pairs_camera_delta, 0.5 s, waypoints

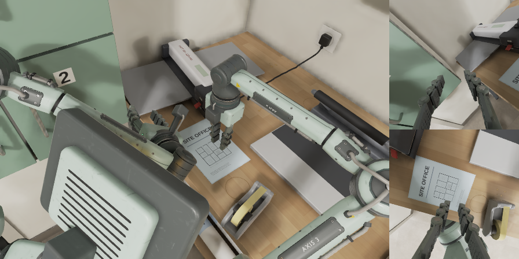R 69 28 782, -1 61 79, 65 60 -46, 22. L -129 -38 727, -39 -45 80, 84 18 51, 50. Camera 724, 6 -65 -76

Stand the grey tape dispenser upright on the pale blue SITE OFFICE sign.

R: position x=+61 y=+100 z=-81 rotation rx=-1.9 ry=-2.8 rz=-0.7 grip=+70 | L: position x=+0 y=+0 z=+0
